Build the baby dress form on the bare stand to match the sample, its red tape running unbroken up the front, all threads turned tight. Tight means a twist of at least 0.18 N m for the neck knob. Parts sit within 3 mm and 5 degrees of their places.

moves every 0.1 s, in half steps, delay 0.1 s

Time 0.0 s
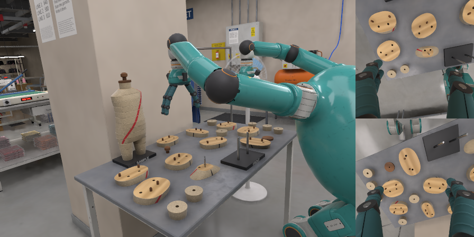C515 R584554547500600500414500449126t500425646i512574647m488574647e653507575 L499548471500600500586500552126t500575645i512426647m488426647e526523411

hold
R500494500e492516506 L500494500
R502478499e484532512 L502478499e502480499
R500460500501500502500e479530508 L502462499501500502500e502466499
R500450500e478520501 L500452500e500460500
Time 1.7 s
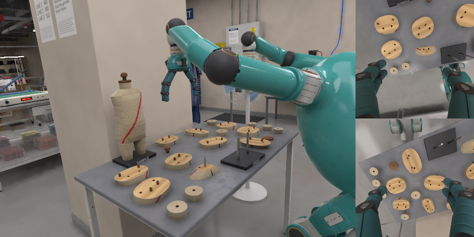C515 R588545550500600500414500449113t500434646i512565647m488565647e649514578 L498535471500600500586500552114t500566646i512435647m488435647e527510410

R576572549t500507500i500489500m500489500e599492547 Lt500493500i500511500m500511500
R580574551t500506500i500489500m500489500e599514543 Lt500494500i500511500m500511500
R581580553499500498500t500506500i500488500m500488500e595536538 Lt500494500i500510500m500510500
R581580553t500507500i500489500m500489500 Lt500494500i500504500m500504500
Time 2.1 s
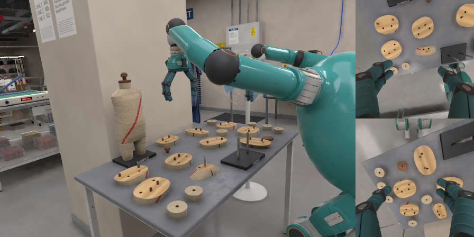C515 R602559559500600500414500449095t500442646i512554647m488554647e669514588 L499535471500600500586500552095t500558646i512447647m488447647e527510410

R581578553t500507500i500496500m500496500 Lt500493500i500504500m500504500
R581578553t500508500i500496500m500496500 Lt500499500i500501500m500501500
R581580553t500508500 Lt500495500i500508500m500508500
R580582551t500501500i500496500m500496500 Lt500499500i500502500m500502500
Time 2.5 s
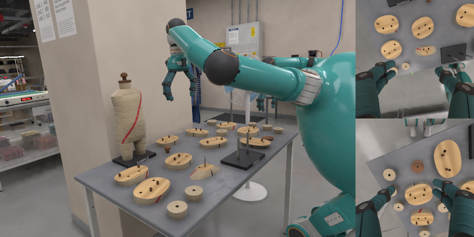C515 R622578572500600499414500449076t500451646i512545647m488545647e690524593 L499535471500600500586500552083t500552646i512452647m488452647e527510411

R577584551t500510500i500487499m500487499 Lt500497500
R573584549t500503500i500499500m500499500 Lt500488499i500508499m500508499
R563580541t500507499i500496499m500496499 Lt500498500i500498500m500498500
R548574530t500498499i500506500m500506500
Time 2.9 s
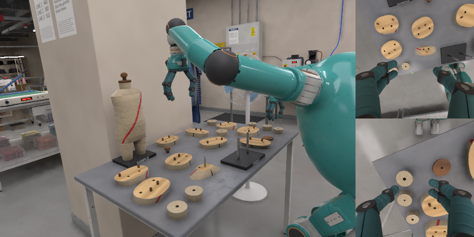C515 R638596582501600499414500449063t500458646i512538647m488538647e710532592 L499535471500600500586500552070t500544646i512458647m488458647e527510411

R530560518t500498500 Lt500504500i500495500m500495500
R514542510
R503520505
R500506500
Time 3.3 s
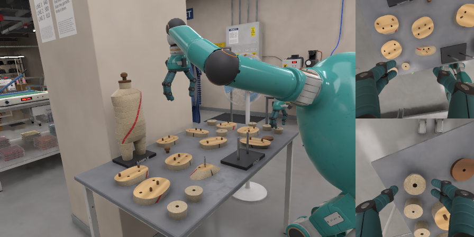C515 R644607585501600499414500449068t500456646i512542646m488542646e717537591 L499535471500600500586500552077t500547646i512454647m488454647e527510411

hold
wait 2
R500508500t500505500i500495500m500495500
R497516500
R497522500t500505500i500495500m500495500
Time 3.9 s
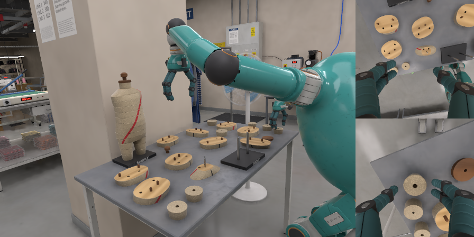C515 R644609585501600500414500449068t500457646i512542646m488542646e717537591 L499535471500600500586500552077t500547646i512454647m488454647e527510411

R500524500t500505500i500495500m500495500
R500520500t500505500i500495500m500495500
R500514500t500505500i500495500m500495500
Rt500505500i500495500m500495500
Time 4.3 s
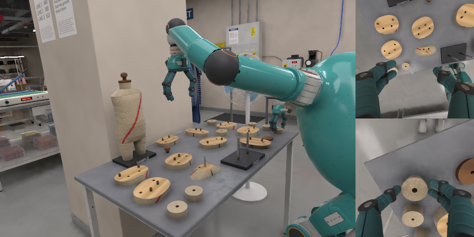C515 R643613585501600499414500449057t500463646i512536646m488536646e716540591 L499535471500600500586500552077t500547646i512454647m488454647e527510411

Rt500505500i500495500m500495500
Rt500501500i500495500m500500501
Ri500495500
Rt500507498i500497499m500495499
Rt500514496i500492498m500490497
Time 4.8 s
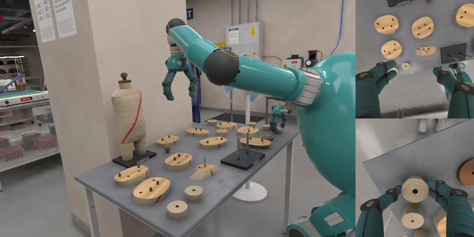C515 R643614585501600499414500449049t500466646i512531647m488534647e716540591 L499535471500600500586500552077t500547646i512454647m488454647e527510411

Rt500519495i500489497m500486497
R500498500i500488497m500487497
R497482495
R489464488i500487497
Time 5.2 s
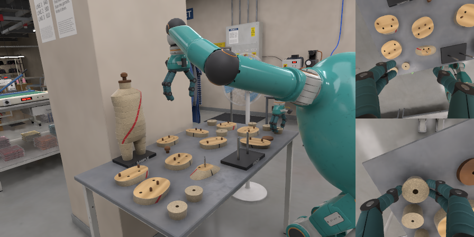C515 R643614585501600499414500449045t500469645i512530646m488532646e716540591 L499535471500600500586500552077t500547646i512454647m488454647e527510411

R469450466
R447442442
R430442425
R423450415e398492511
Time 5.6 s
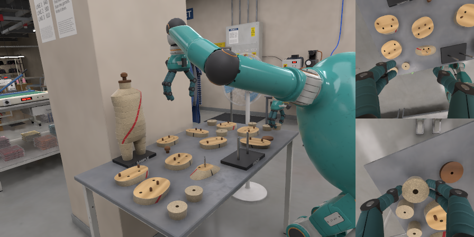C515 R639606580500600500414500449045t500469645i512530646m488532646e710538592 L499535471500600500586500552077t500547646i512454647m488454647e527510411

R419458410e386492505
R419460410e382492495
R418460408e380490487
R417460410
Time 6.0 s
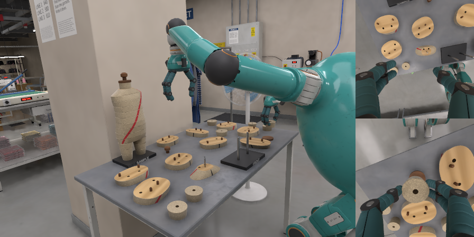C515 R620594560501600500414501449045t500469645i512530646m488532646e686536593 L499535471500600500586500552077t500547646i512454647m488454647e527510411

R417462410
R417462410
R418464408
R418466408
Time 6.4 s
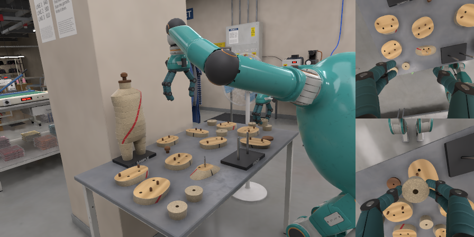C515 R602586540501600500414501449045t500469645i512530646m488532646e660533586 L499535471500600500586500552077t500547646i512454647m488454647e527510411

R418466408
R418470408
R424484417e421478423
R435498429
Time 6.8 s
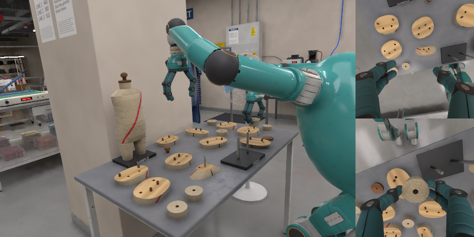C515 R584579521502600500414501449045t500469645i512530646m488532646e638529571 L499535471500600500586500552077t500547646i512454647m488454647e527510411

R458512454
R478520476
R493516493
R497506500
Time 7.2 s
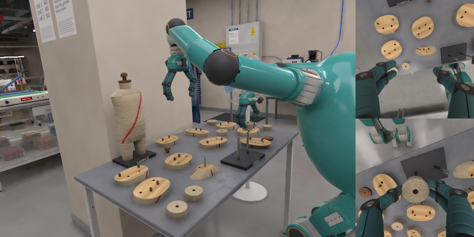C515 R575581510501600500414501449045t500469645i512530646m488532646e629528560 L498535471500600500586500552077t500547646i512454647m488454647e527510411

hold
hold
hold
R502504499
R503510498501500502500
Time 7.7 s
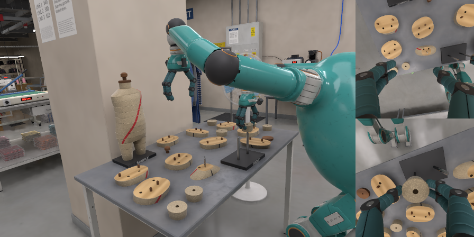C515 R574581510501600500414500449045t500469645i512530646m488532646e629529560 L499535471500600500586500552077t500547646i512454647m488454647e527510411

R502514499
R501520502
R500540500
R500560500
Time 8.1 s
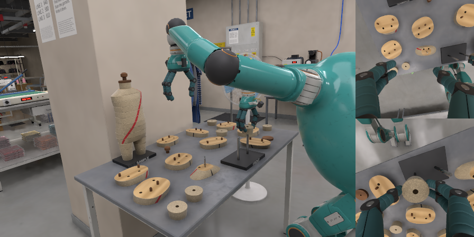C515 R575585509500600500414500449045t500469645i512530646m488532646e629530560 L499535471500600500586500552077t500547646i512454647m488454647e527510411

R500576500
R500584500
R500580500
R500568500e503532498
